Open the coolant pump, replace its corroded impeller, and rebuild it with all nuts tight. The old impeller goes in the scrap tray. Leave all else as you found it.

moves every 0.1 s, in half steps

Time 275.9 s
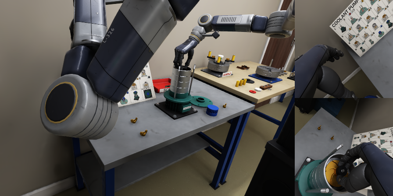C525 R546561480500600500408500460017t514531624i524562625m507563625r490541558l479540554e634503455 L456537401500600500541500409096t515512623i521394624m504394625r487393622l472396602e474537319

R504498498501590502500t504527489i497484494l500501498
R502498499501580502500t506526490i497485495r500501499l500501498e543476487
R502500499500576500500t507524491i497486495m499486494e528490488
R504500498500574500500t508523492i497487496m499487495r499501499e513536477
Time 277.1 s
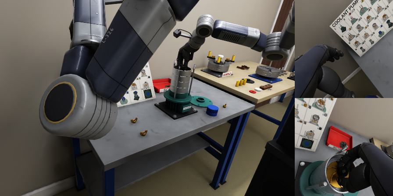C525 R545561480499600501482499598017t510531623i525560625m507565625r490543556l478542551e629523446 L456537401500600500541500409096t515512623i521394624m504394625r487393622l472396602e474537319

Rt513527490i497488496m498483493
R508498503500502500500t513526490
Rt508516495i498493497m499490496
Rt501503499i499498499m501500499
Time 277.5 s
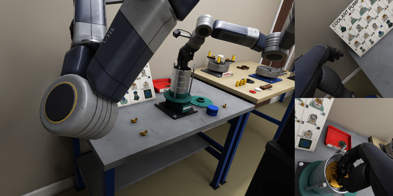C525 R545561480499600501483499599017t512530624i525561625m505563625r490543556l478542551e628523446 L456537401500600500541500409096t515512623i521394624m504394625r487393622l472396602e474537319

Rt499499500i500500499m501503501
Rt499498500i500501500m501504501
Rt500497500i500503500m501505500
Rt501495500i500507500m501506500r500499501l500499501
